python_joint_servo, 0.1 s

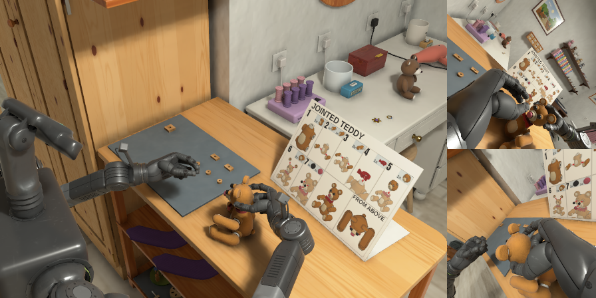R joints 66 28 -56 71 128 -54 10, 543 21 146, -52 81 -27, 84 54 0, 37, tips 15 17 124, 16 92 124, 6 45 63, -10 43 56, -22 41 51. L joints 6 38 -11 136 10 -33 118, 463 161 176, 52 -85 1, -85 -52 -1, 4, tips 15 -37 125, 23 -57 125, 6 -56 125, -10 -41 66, -22 -40 60. Torso joints 213. Base. Camera 27 -764 1028, 40 69 -61, 86 -51 -1
right.servo_j([1.159, 0.480, -0.972, 1.245, 2.229, -0.951, 0.167])
right.gripper.move(0.037)
right.move_thumb(0.015, 0.017, 0.124)
right.move_index(0.016, 0.092, 0.124)
right.move_middle(0.006, 0.045, 0.063)
right.move_ring(-0.010, 0.043, 0.056)
right.move_little(-0.022, 0.041, 0.051)
left.servo_j([0.105, 0.656, -0.195, 2.374, 0.174, -0.570, 2.053])
left.gripper.move(0.004)
left.move_thumb(0.015, -0.037, 0.125)
left.move_index(0.023, -0.057, 0.125)
left.move_middle(0.006, -0.056, 0.125)
left.move_ring(-0.010, -0.041, 0.066)
left.move_little(-0.022, -0.040, 0.060)
torso.move(0.213)
base.move(0.000, 0.000, 0.000)

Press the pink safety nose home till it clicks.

right.servo_j([1.156, 0.478, -0.973, 1.239, 2.227, -0.954, 0.163])
right.move_thumb(0.014, 0.017, 0.124)
right.move_index(0.015, 0.093, 0.124)
right.move_middle(0.006, 0.044, 0.063)
right.move_ring(-0.011, 0.043, 0.056)
right.move_little(-0.021, 0.041, 0.051)
left.servo_j([0.107, 0.656, -0.196, 2.373, 0.175, -0.571, 2.053])
left.move_index(0.023, -0.057, 0.126)
left.move_ring(-0.010, -0.041, 0.065)
left.move_little(-0.021, -0.040, 0.060)
